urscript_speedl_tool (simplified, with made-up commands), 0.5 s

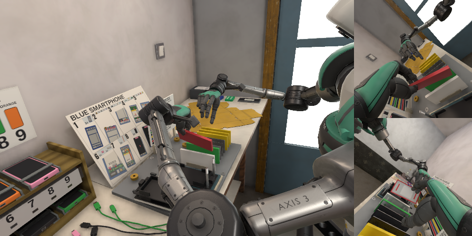R 96 327 765, -30 79 -53, -38 -61 -70, 79, tips 15 -1 125, 24 94 125, 6 93 125, -10 40 66, -21 39 60. L -3 324 661, 6 91 40, -46 38 -80, 0, tips 14 -40 124, 24 -53 125, 6 -56 124, -10 -42 56, -22 -41 51. Base. Camera 494, -3 38 92, 100 9 0

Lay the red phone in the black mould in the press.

right: speedl(in_tool([0.009, 0.165, 0.113, -0.23, 0.00, 0.00]), a=5)
right: rq_move(45)
right: set_thumb([0.000, 0.000, 0.000])
right: set_index([0.000, 0.000, 0.000])
right: set_middle([0.000, 0.000, 0.000])
right: set_ring([0.000, 0.000, 0.000])
right: set_little([0.000, 0.000, 0.000])
left: speedl(in_tool([-0.006, 0.074, -0.040, 0.66, -0.02, -0.09]), a=5)
left: rq_move(255)
left: set_thumb([0.000, 0.000, 0.000])
left: set_index([0.000, 0.000, 0.000])
left: set_middle([0.000, 0.000, 0.000])
left: set_ring([0.000, 0.000, 0.000])
left: set_little([0.000, 0.000, 0.000])
set_base([0.000, 0.000, 0.000])
